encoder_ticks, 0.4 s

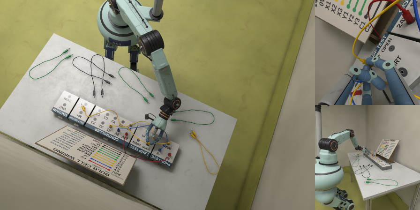R joints -34 60 72 -102 57 -45, 693 250 102, 85 -39 -35, -32 14 -94, 17, tips 0 27 99, 7 0 144, -15 5 146. Torso joints 269. Base. Camera 946 158 1531, -31 8 -95, -9 99 11
1663,2732,2865,885,2700,1533,17,0,27,99,7,0,144,-15,5,146,269,0,0,2048

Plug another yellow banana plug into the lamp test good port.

1670,2750,2855,855,2709,1519,2,0,27,99,-1,-2,139,-9,4,144,269,0,0,2048
